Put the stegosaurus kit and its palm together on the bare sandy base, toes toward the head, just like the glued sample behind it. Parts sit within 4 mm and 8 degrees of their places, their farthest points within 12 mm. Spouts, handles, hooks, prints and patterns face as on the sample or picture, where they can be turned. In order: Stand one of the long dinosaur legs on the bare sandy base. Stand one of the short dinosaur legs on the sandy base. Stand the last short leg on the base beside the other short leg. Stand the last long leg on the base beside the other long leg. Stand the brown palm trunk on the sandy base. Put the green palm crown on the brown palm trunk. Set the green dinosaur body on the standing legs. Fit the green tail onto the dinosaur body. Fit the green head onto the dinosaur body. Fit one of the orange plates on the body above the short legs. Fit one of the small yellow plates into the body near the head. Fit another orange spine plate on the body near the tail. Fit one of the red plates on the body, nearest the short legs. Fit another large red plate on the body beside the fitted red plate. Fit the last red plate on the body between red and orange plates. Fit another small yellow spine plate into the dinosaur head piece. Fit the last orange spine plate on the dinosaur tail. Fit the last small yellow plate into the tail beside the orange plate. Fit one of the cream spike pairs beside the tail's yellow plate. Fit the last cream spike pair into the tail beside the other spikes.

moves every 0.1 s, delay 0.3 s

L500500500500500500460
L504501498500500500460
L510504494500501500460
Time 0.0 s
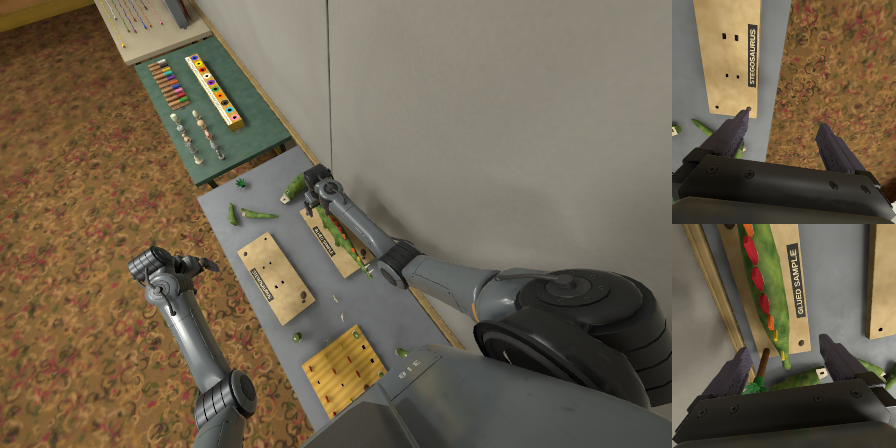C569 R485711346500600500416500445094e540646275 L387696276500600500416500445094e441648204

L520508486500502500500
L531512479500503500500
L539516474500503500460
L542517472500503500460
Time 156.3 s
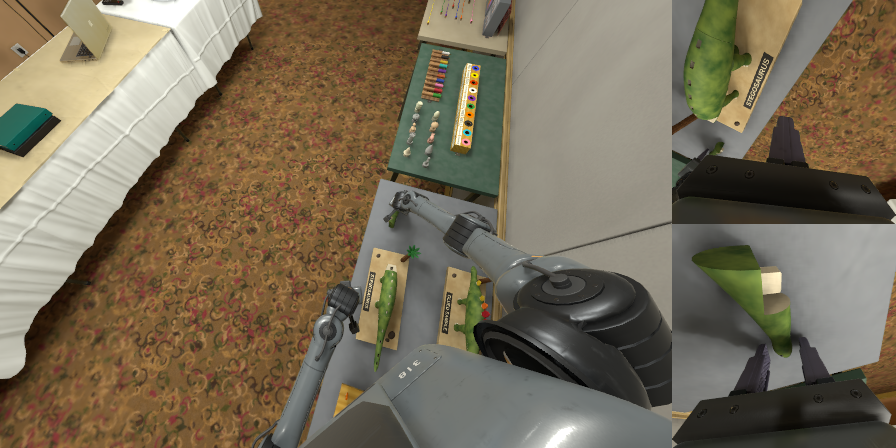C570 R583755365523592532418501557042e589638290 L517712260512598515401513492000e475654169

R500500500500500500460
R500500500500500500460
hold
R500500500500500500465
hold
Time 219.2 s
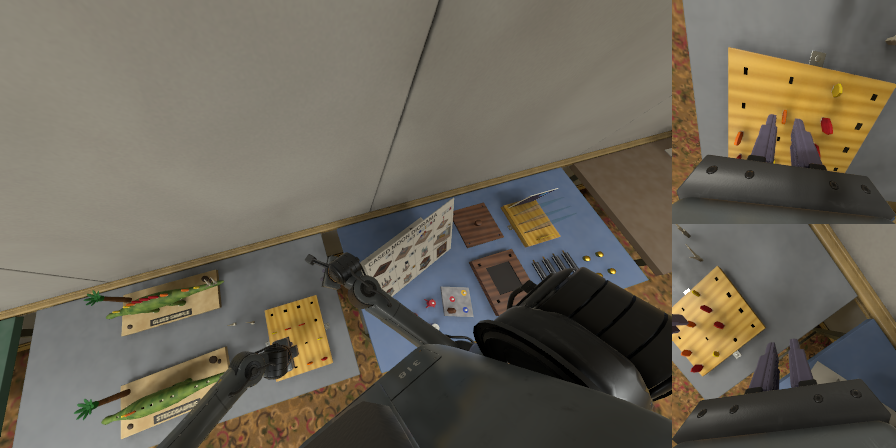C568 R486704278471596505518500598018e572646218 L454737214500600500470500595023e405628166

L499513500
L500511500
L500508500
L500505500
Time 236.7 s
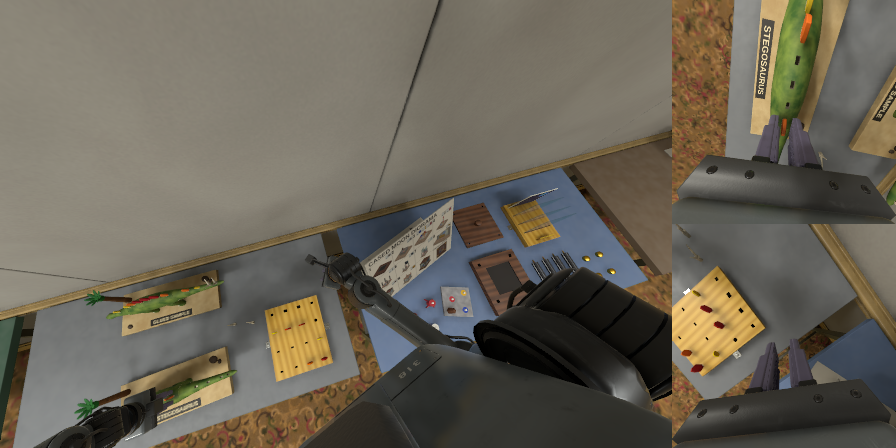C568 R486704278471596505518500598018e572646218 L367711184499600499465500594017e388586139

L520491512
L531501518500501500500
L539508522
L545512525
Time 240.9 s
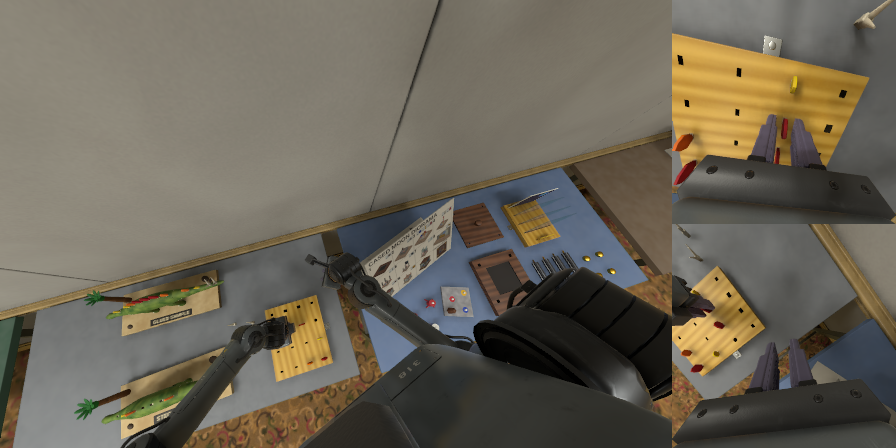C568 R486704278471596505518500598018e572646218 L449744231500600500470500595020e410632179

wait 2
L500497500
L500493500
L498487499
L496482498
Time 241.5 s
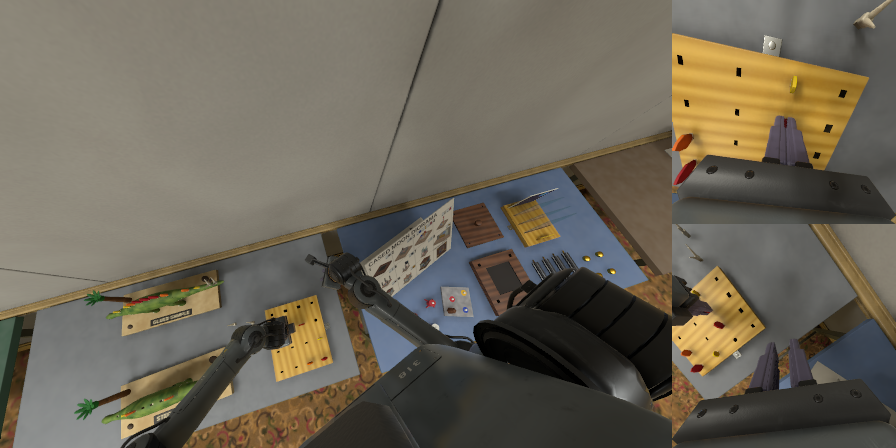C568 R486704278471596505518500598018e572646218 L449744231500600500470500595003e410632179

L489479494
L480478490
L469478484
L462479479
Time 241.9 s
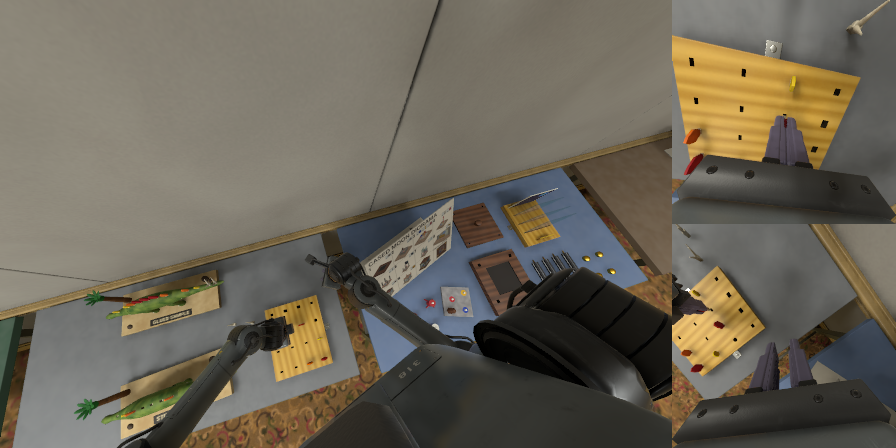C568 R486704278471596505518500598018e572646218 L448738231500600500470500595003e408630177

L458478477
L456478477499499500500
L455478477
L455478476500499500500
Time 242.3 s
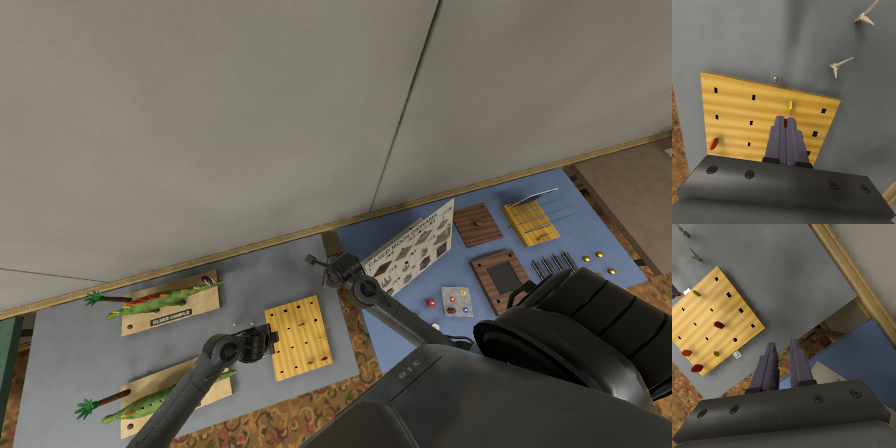C568 R486704278471596505518500598018e572646218 L436729224500600500469500595003e399621168

L455479476
L455480476
L455480477500499500500
L455479476
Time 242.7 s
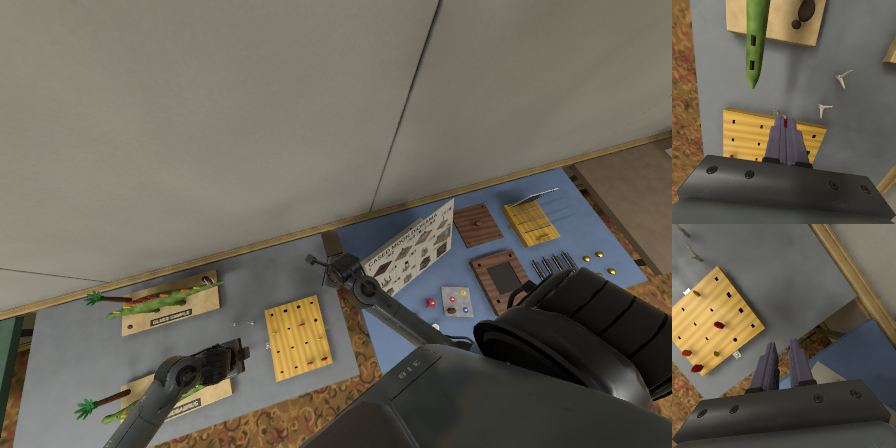C568 R486704278471596505518500598018e572646218 L416719213500600500468500595003e392607155

L455479476
L455480476500499500500
L455480476
L455479477
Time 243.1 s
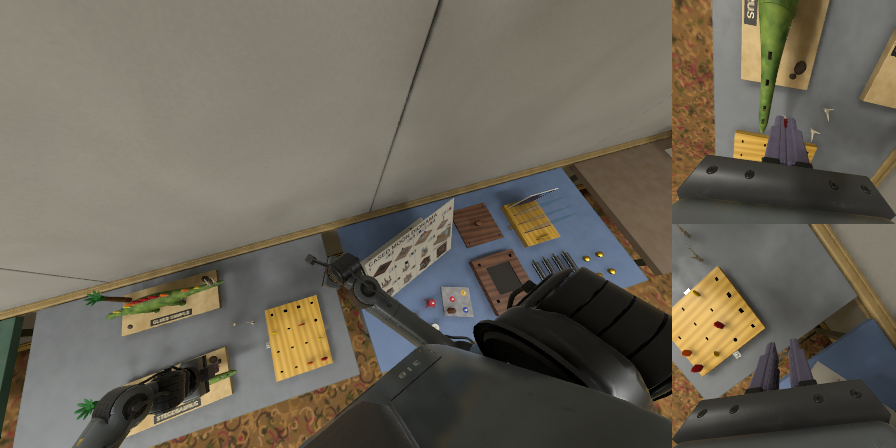C568 R486704278471596505518500598018e572646218 L396709202500600500467500594003e388593144

L455479477500499500500
L455480476
L456481476
L459484478
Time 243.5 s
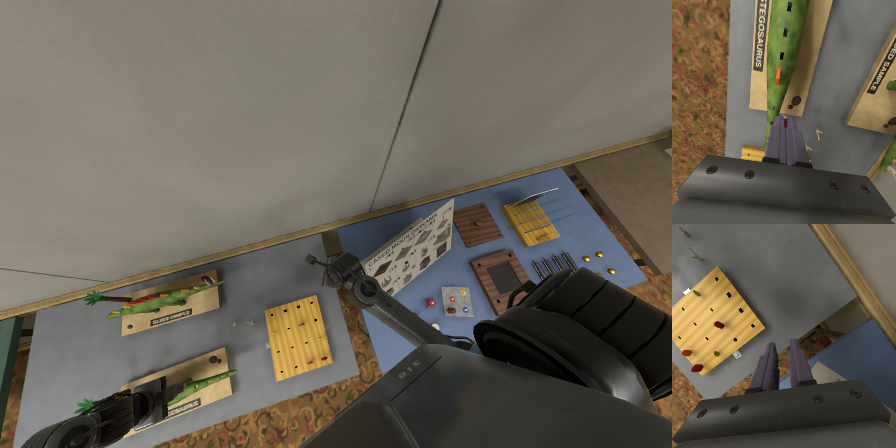C568 R486704278471596505518500598018e572646218 L376700192500600500466500594003e388581137

L465492482500499500500
L472501485
L481513490
L489523494
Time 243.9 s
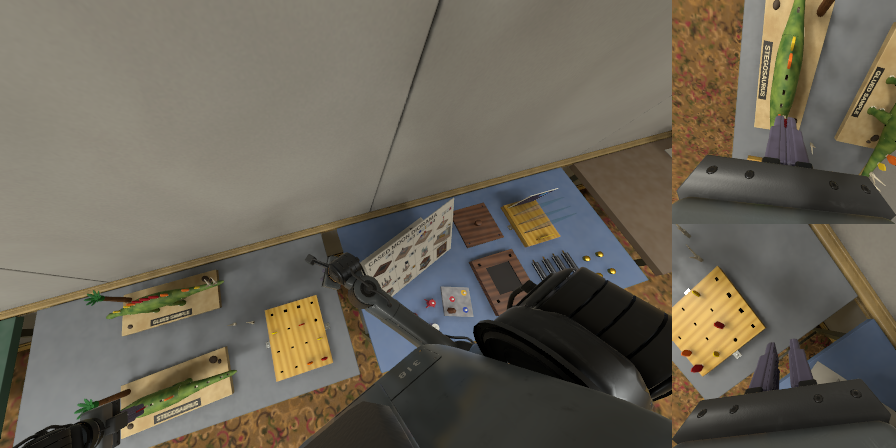C568 R486704278471596505518500598018e572646218 L357692181500600500466500594003e389574134

L496527498
L499526499
L500520500
L500512500
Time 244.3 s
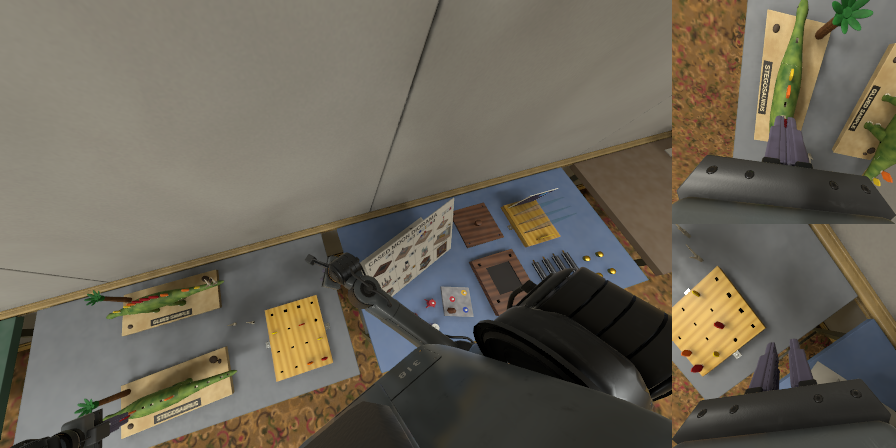C568 R486704278471596505518500598018e572646218 L348697176501600500465500594003e388579137

L500505500
hold
L500500500
hold
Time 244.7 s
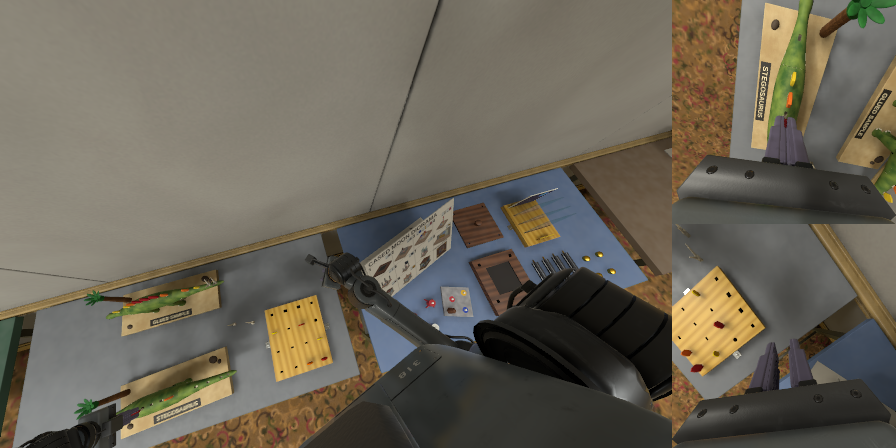C568 R486704278471596505518500598018e572646218 L348705176500600500465500594003e388585140

hold
L500500500
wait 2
L499501501499500502500e498498503
L497503501499500503500
hold
L500502500
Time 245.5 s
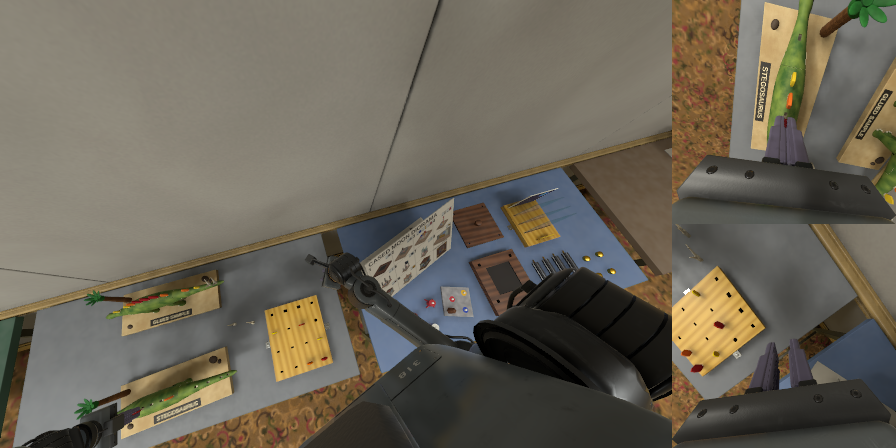C568 R486704278471596505518500598018e572646218 L348706176500600500465500594003e388585140

L500502500
L500502500
L500503500
L501504500
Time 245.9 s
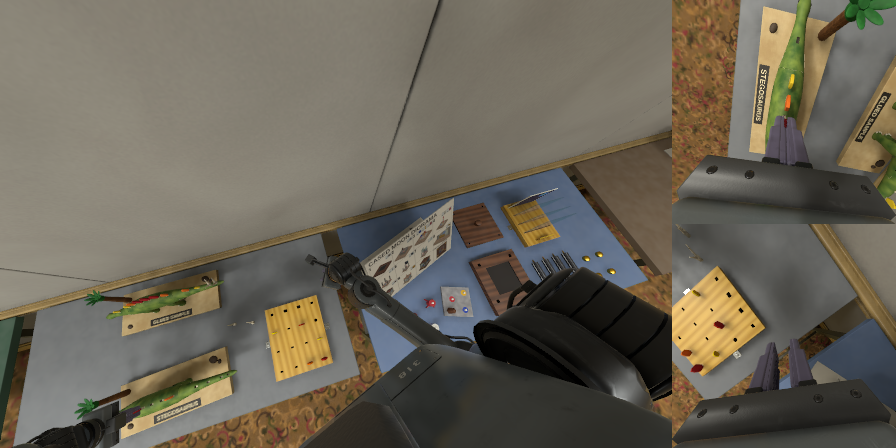C568 R486704278471596505518500598018e572646218 L347707176498600499465500594003e388585141

L501504500
L501504500
hold
hold
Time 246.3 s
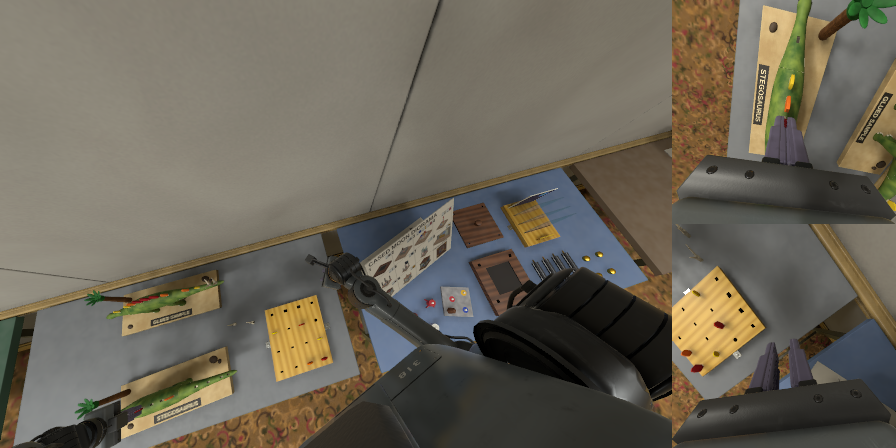C568 R486704278471596505518500598018e572646218 L347708176498600499465500594003e388586141

hold
L501502500
L501504500
L501505500
L502504500
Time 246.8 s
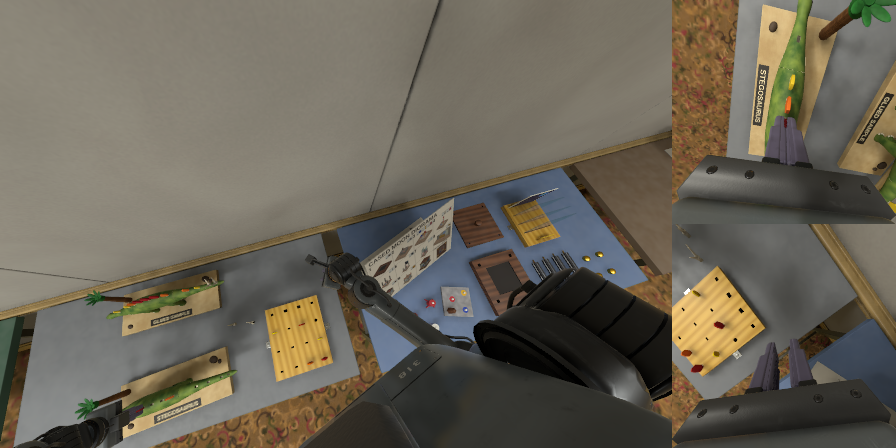C569 R490706279471596505518500598018e576648219 L351711177497600499465500594003e391588142

hold
hold
L503505499
hold
L504507499499501499500
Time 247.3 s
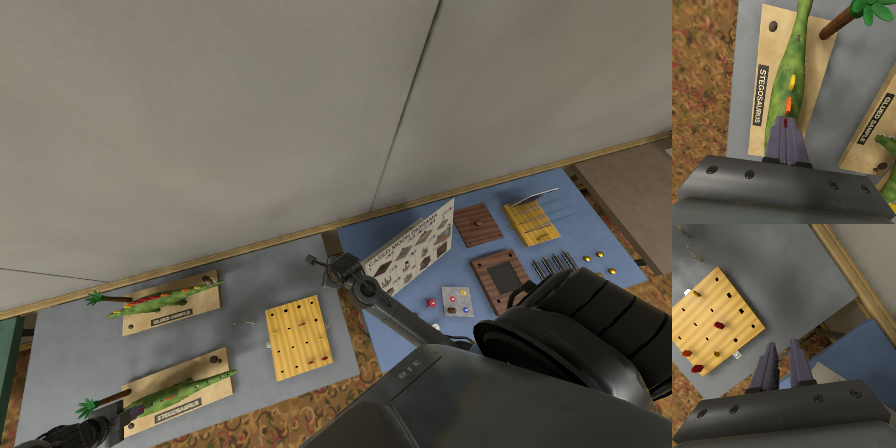C569 R490706279471596505518500598018e576648219 L351712177498600499465500594003e391589143

L504508499
hold
L505508499
hold
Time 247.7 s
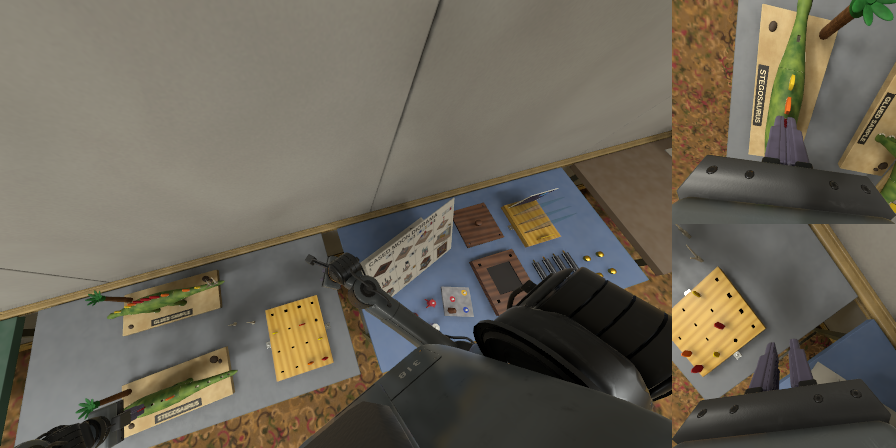C569 R490706279471595505518500598018e576648219 L351712177498600499465500594003e391589143

hold
R502496500 L504506499
R502492500 L503504500500500500513
R502485501 L501502500
R502479501 L500501500
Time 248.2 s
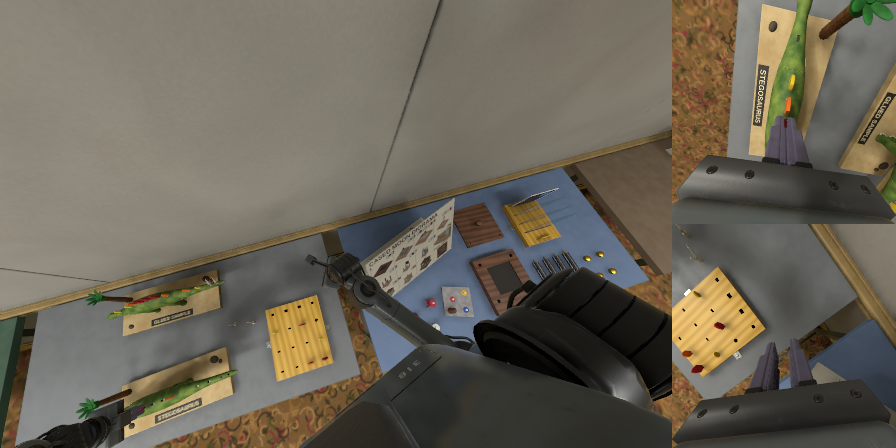C569 R490706279471595505518501598018e576648219 L351712177498600499465500594003e391589143

R501477502 L500500500
R500478501 L500499500
R500478500500501500500 L499495500
R500479500 L499490500
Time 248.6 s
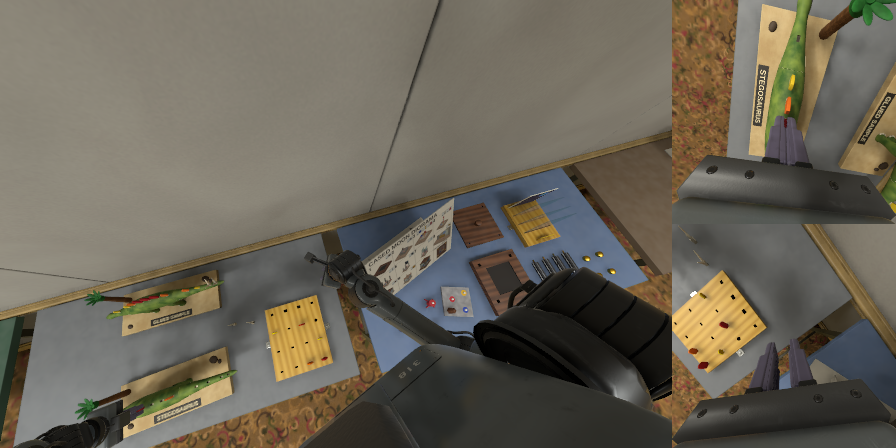C568 R487696278471595505518500598018e574647221 L347710176498600499465500594006e388587142

R500480500 L501484501
R500481500 L503479502500500500506
R499481500 L511481505
R500481500 L520488510
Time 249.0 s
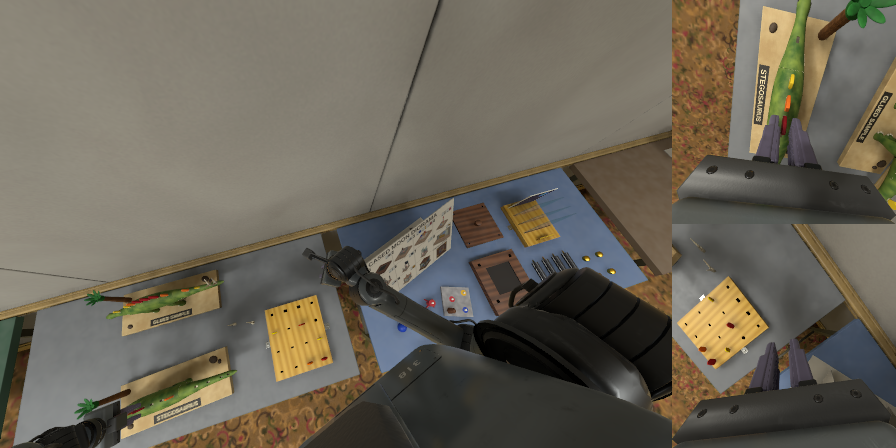C568 R487687278471595505519500598018e578648228 L347707176498600499465500594016e388586141

R501482500 L532498516
R500482501 L540505520
R500485500 L546510522500501499500
R500488500 L547511523
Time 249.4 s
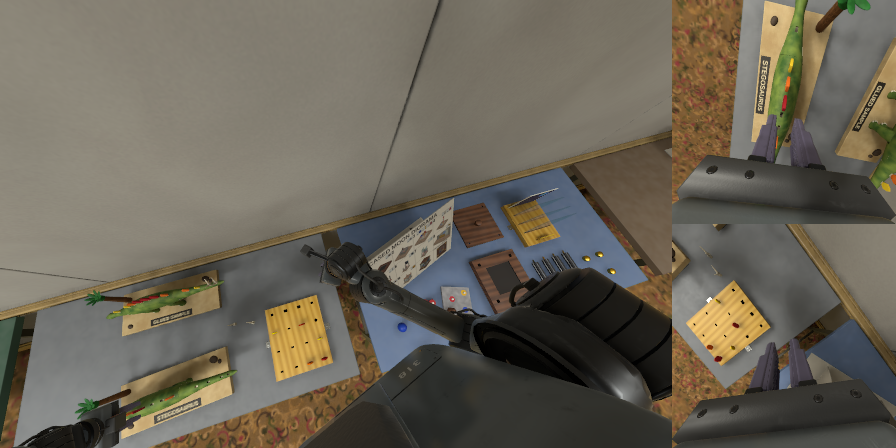C568 R487678278471595505519500598018e579649234 L354700180497600499465500594022e388580137

R500492500 L548511524
R500495501 L548512524
R500498500 L548513523501501499500
L547514523
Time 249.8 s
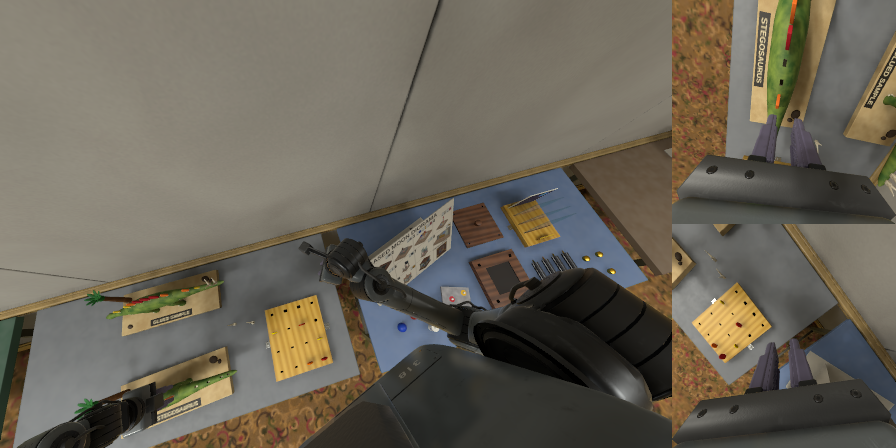C568 R487672278471595505519500598018e579649239 L374704190498600499466500594022e388582138

L547514523500501500500
L547514524e501526521
Re499501498 L547515523500501499500
L546514524
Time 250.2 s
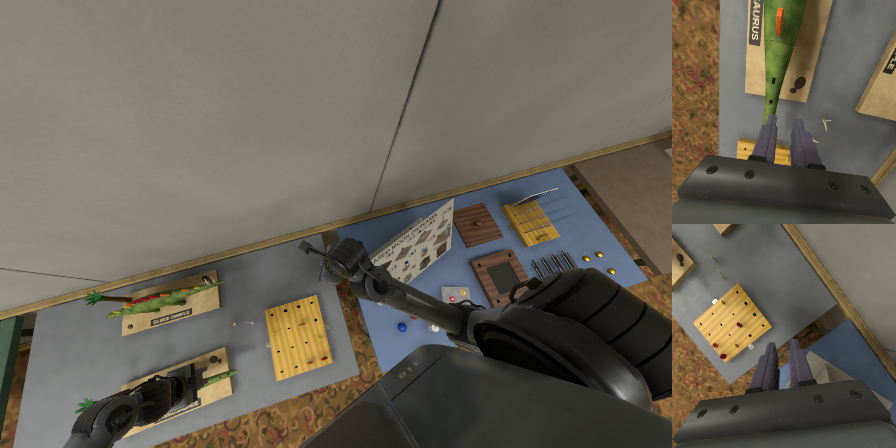C568 R486671278471595505519500598018e579649239 L395710201499600500467500594022e388591143

L547515523
L547515523
L547515523500501500500
L547515522
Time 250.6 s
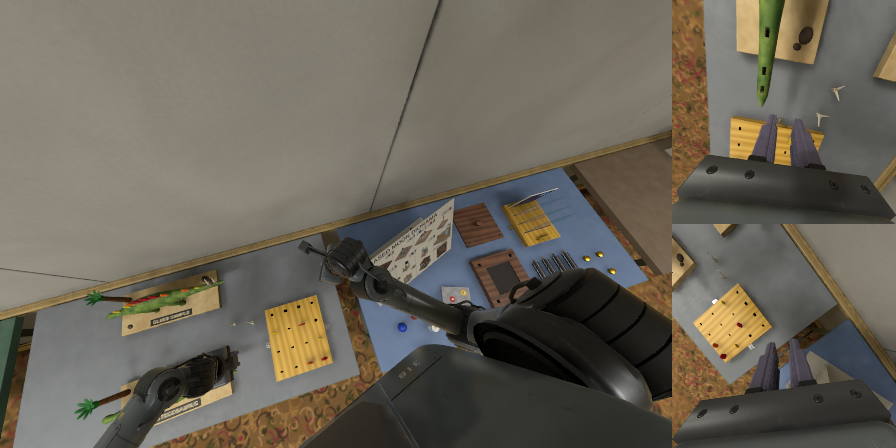C568 R486671278471595505519500598018e579649239 L415716211499600500468500595022e390603152

L547515523
L546514523
L545514523500501499500
L543514521
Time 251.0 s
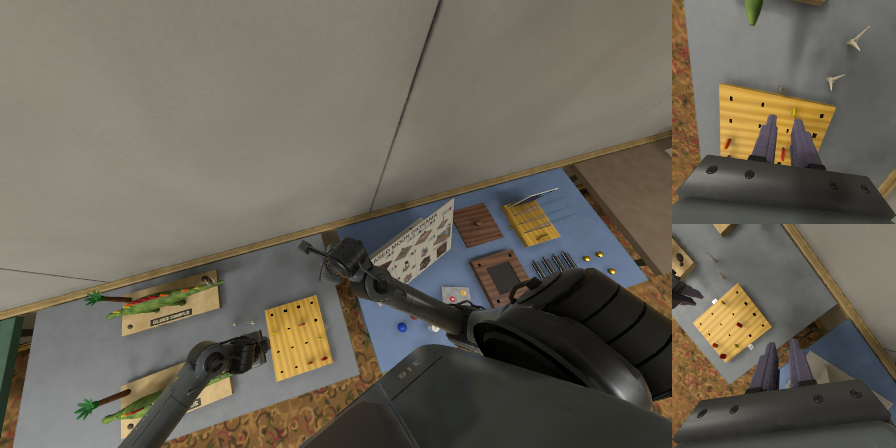C568 R487671278471596505519500598018e579649239 L436723222499600500469500595022e396617164

L536512518
L529511514e518513520
L518510509
L510508506
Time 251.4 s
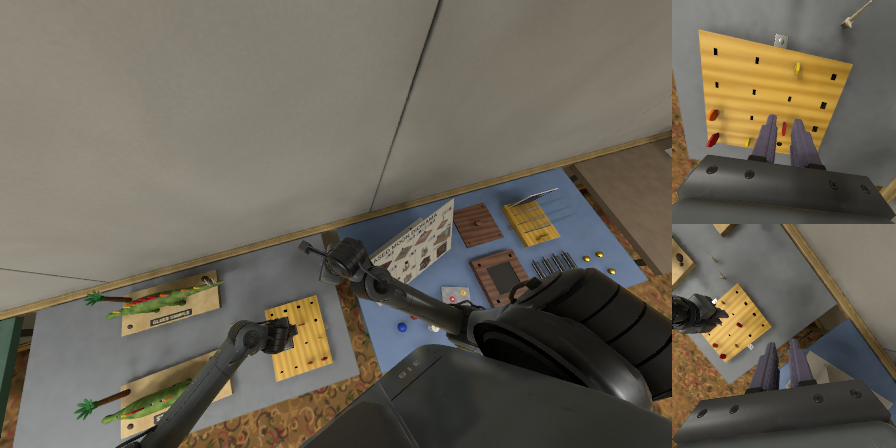C568 R487671278471596505519500598018e579649239 L456729231500600500470500595022e407630176

L504506502500501500500
L501505500
L500504500
hold
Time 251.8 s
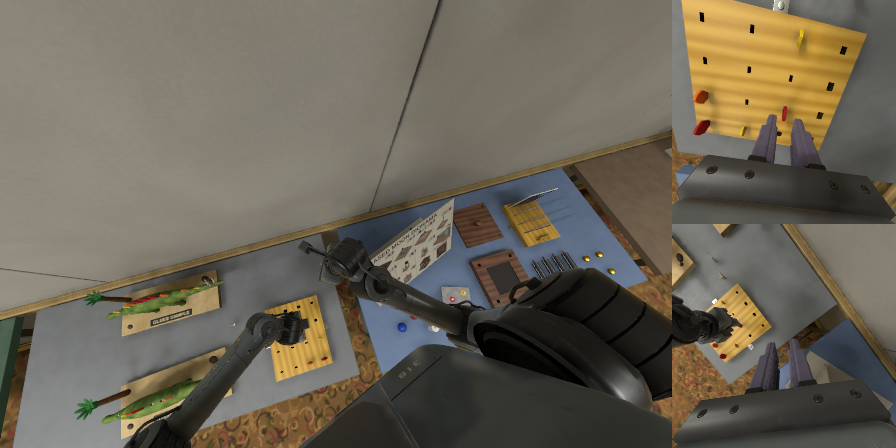C568 R486671278471595505519500598018e579649239 L463733235500600500470500595022e413634183

hold
hold
hold
hold
L500503500
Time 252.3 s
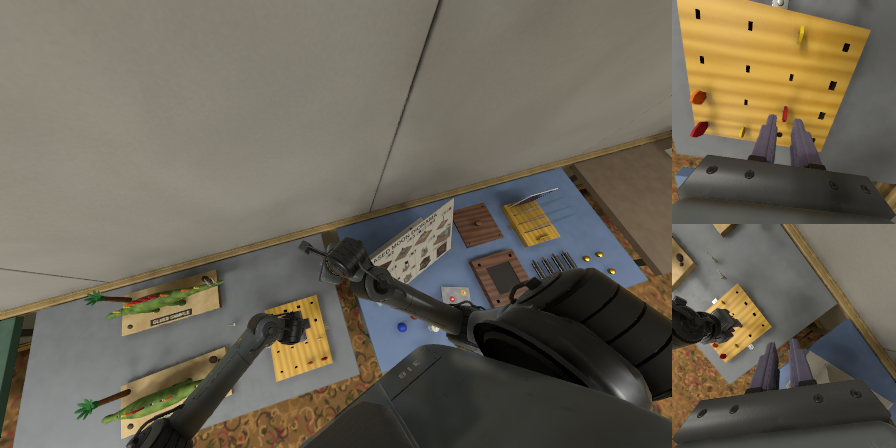C568 R486671278471595505519500598018e579649239 L463734235500600500471500596022e414634184

L500507500
L500512500
L501516501
L501516501
L501513501
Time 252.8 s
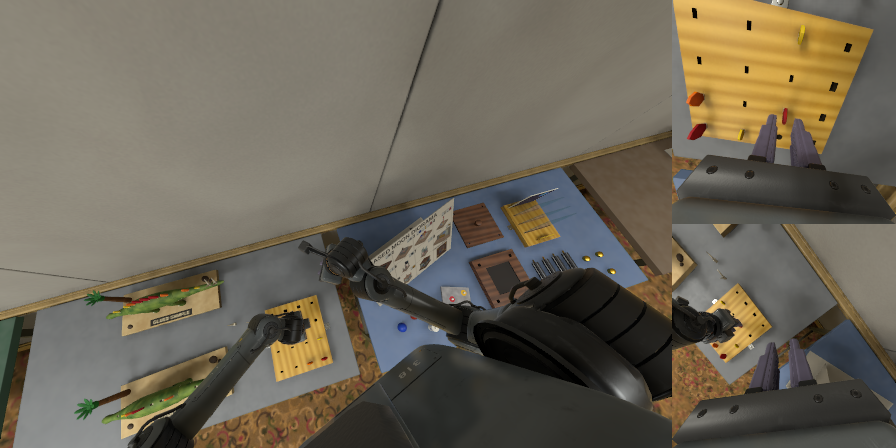C568 R486671278471595505519500598018e579649239 L463737235500600500471500596022e414635184

L500509500
L500505499
L500503500
L500501500
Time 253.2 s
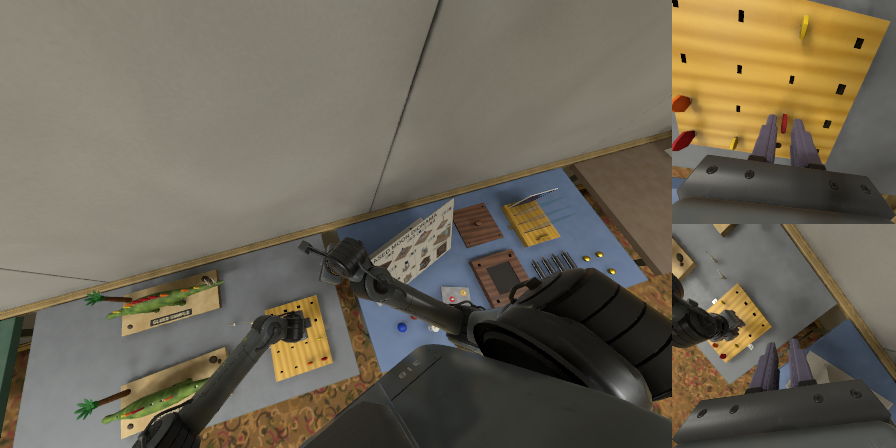C568 R486671278471595505519500598018e579649239 L463743236500600500471500596022e417636185

hold
L500500500500500500477
L500500500
hold
hold
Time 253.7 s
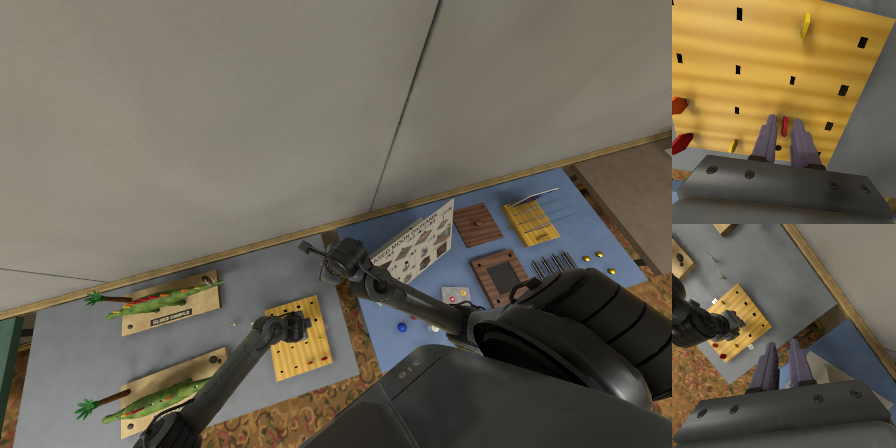C568 R486671278471595505519500598018e579649239 L463744235500600500471500596022e417636185

hold
hold
hold
hold
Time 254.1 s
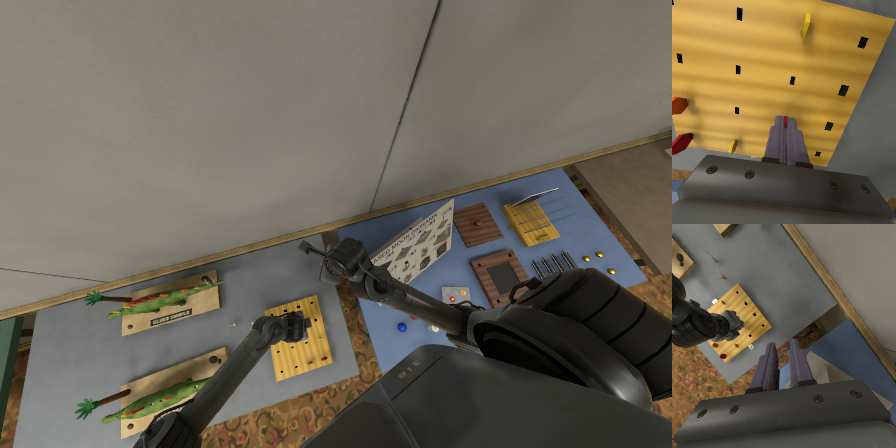C568 R486671278471595505519500598018e579649239 L463744235500600500471500596004e417636185

L500497500
L500493500
L499488500
L496484498
L489481494
L481481491
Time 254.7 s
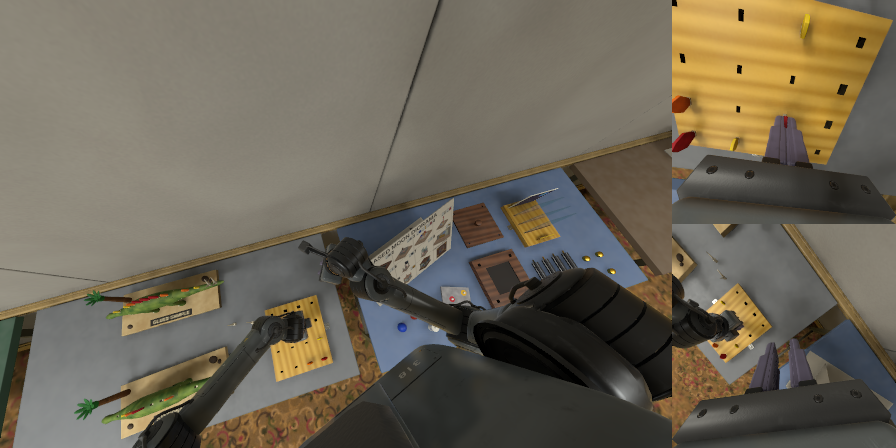C568 R486671278471595505519500598018e579649239 L463742236500600500471500596003e416636185

L471482485500499500500
L463482481
L457483478
L455483477e473471474
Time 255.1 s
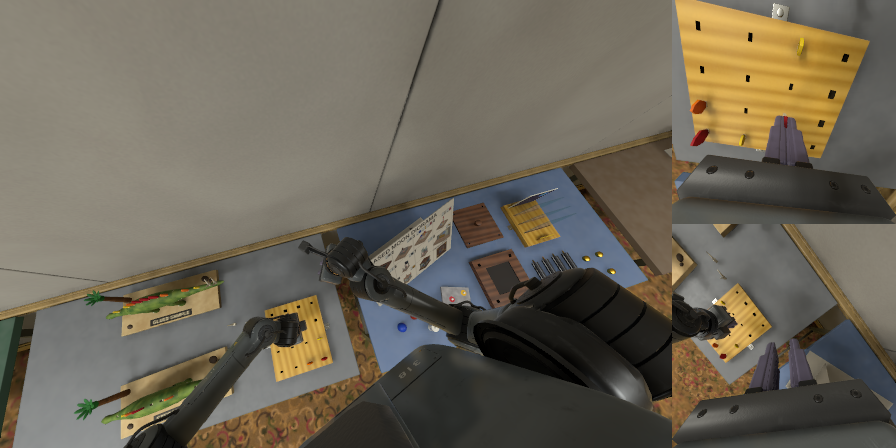C568 R486671278471595505519500598018e578649239 L459735233500600500471500596003e411633181

L455483477500499500500
L455483477
L455483477
L455481477500499500500
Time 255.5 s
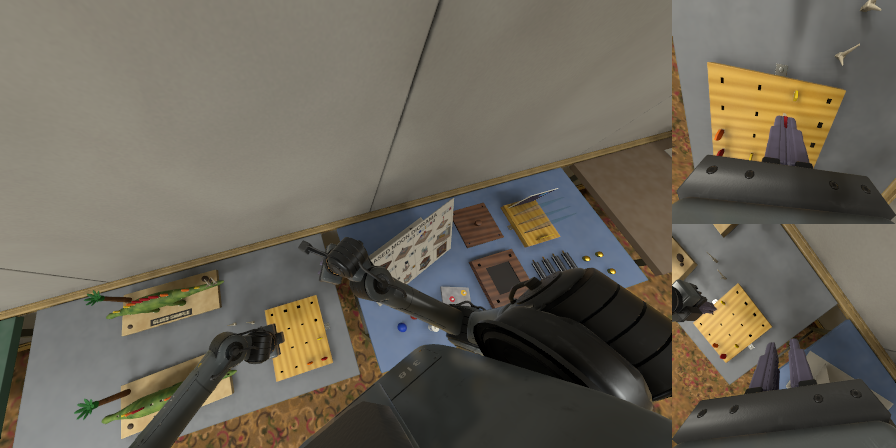C568 R487671278471595505519500598018e579649239 L441727224500600500470500595003e400622169

L456480478
L456480478
L456481477499499500500
L456480478
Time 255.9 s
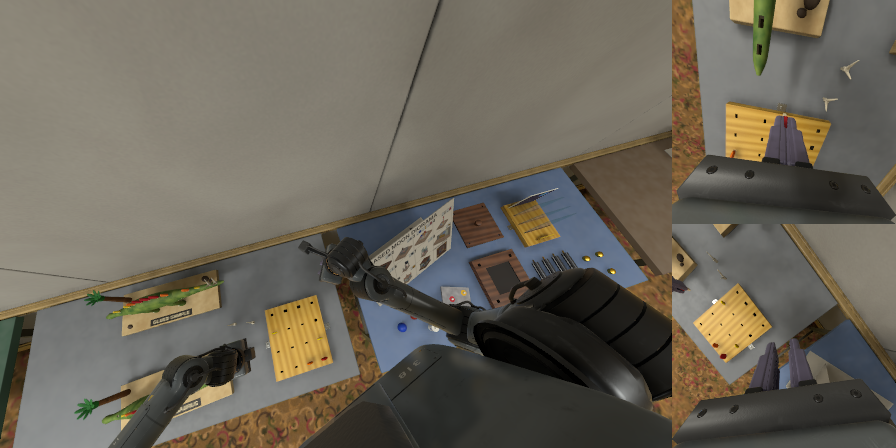C568 R487671278471595505519500598018e579649239 L421719213500600500469500595003e392608156

L456480478
L456480477500499500500
L456480477
L456480478
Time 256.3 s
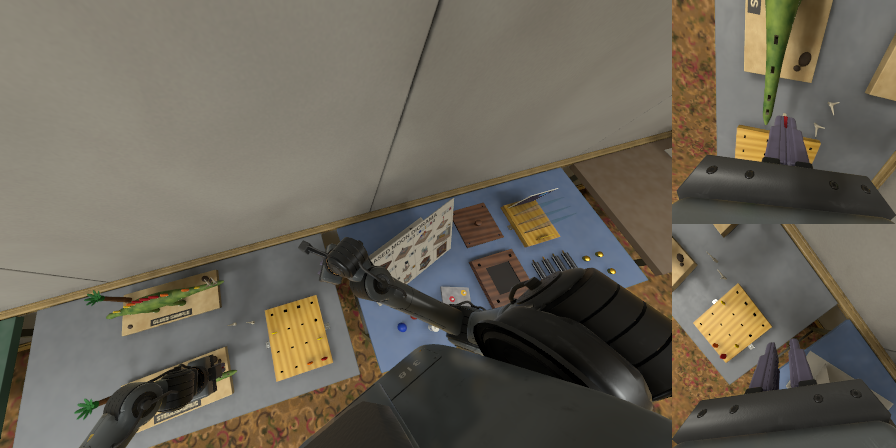C568 R486671278471595505519500598018e579649239 L401710203500600499467501595003e388594146

L456480478500499500500
L456480477
L457482478
L460485480
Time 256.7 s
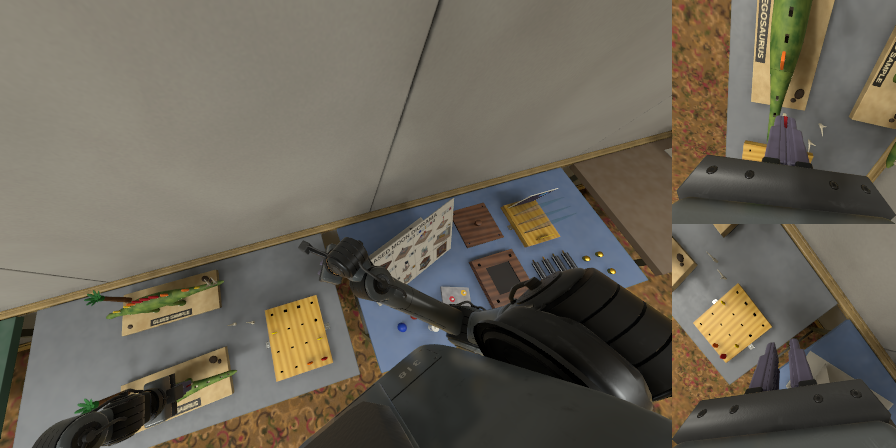C568 R486671278471595505519500598018e578649239 L382701193500600500467500594003e388582138

L467493483500499500500
L475501487
L484512491
L491521495
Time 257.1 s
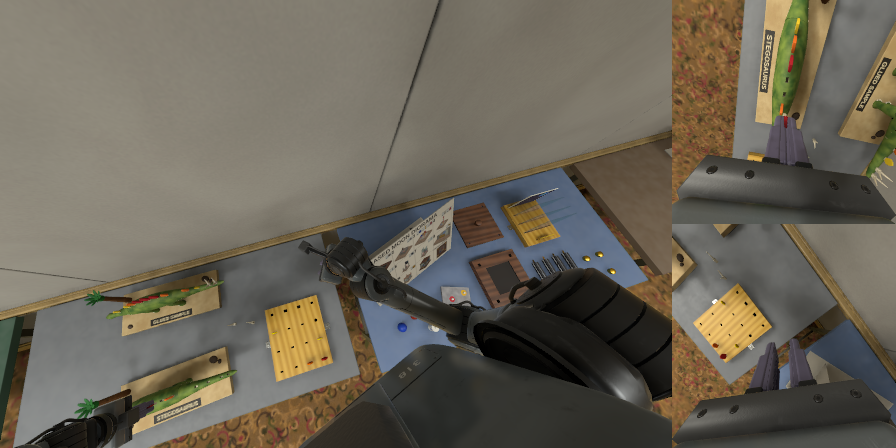C568 R486671278471595505519500598018e579649239 L363693183500600500466500594003e389574134

L496525498
L499523500
L500516500
L500509500
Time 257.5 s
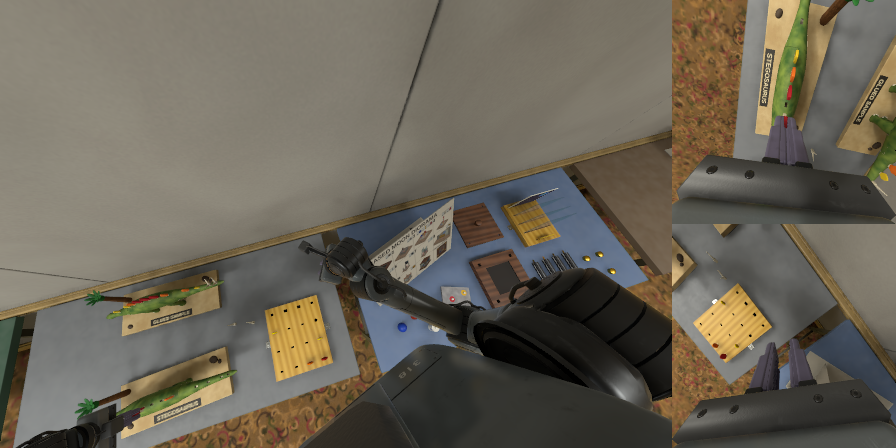C568 R486671278471595505519500598018e579649239 L355697179501600500465501594003e388577136

L500504500
L500502500
L500501500
hold
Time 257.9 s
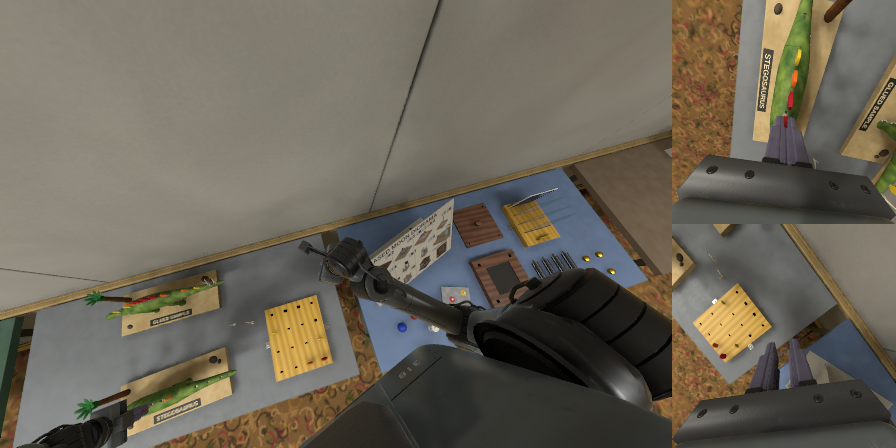C568 R487671278471595505519500598018e579649239 L355705178500600500465501594003e388582138

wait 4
L499501501500500501500
L499503502
L500504501
L500504500
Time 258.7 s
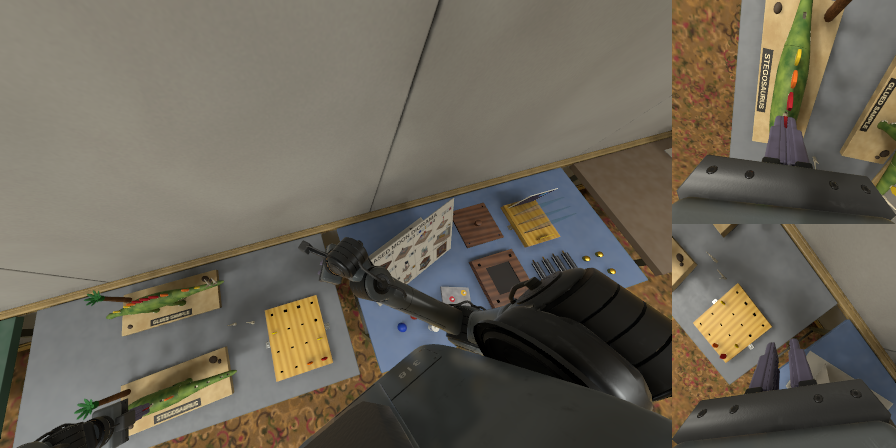C568 R486671278471595505519500598018e579649239 L355705179500600500465500594003e388583138

L500504500
L501504500
L502505500
L502505499
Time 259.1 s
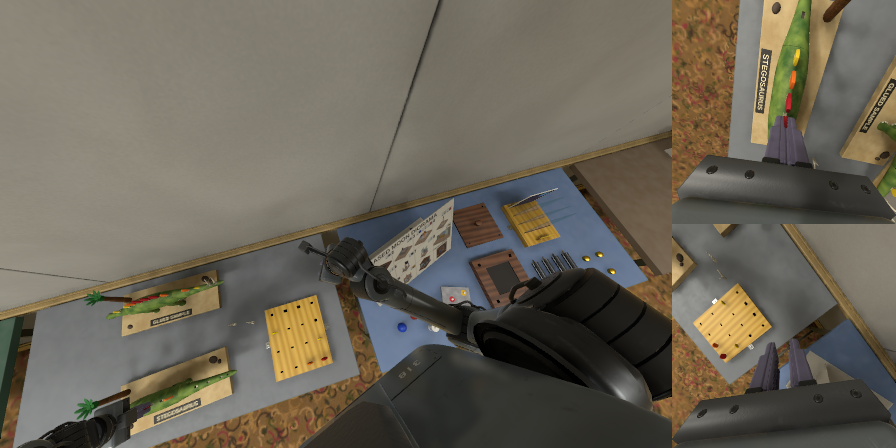C568 R486671278471595505519500598018e579649239 L354707179499600500465500594003e388584139

hold
hold
hold
L501503500
